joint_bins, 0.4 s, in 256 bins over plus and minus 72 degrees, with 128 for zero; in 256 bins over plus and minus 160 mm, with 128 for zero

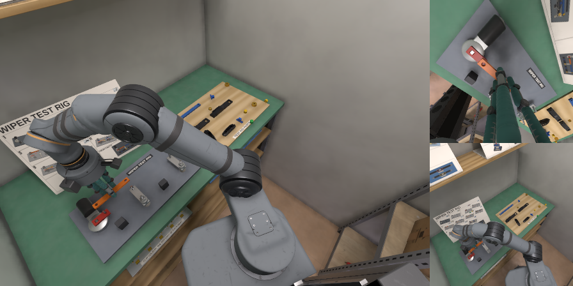R joints 2 -67 41 78 -20 73 -75, 396 390 101, 0 -1 -100, 86 50 -1, 27. Torso joints 745. Camera 10 143 731, 57 -21 -79, -35 -94 0

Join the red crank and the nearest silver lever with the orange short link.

128 128 129 128 129 126 128 0 128
